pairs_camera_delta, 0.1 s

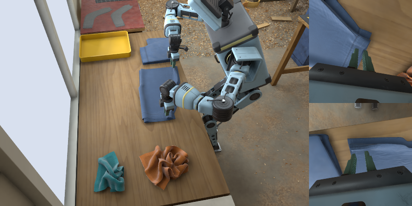R 131 -273 1765, 0 67 74, 28 72 -64, 24. L 71 56 1470, -1 66 75, 27 73 -63, 13. Base. Camera 1198, 0 -66 -75

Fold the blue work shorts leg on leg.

R: position x=+4 y=+9 z=+10 rotation rx=+0.0 ry=+3.3 rz=+3.8 | L: position x=+3 y=+8 z=+11 rotation rx=+0.0 ry=+3.3 rz=+3.8
